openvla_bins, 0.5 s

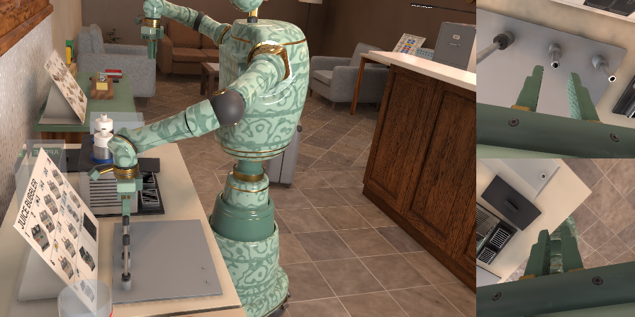R -366 -437 1818, -10 92 38, 33 -33 88, 14. L -318 154 1211, -10 92 39, -27 -40 88, 32. Base. Camera 762, 10 -92 -38

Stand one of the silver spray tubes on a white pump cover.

128 128 128 128 128 128 32 123 162 142 128 128 128 74 128 128 128
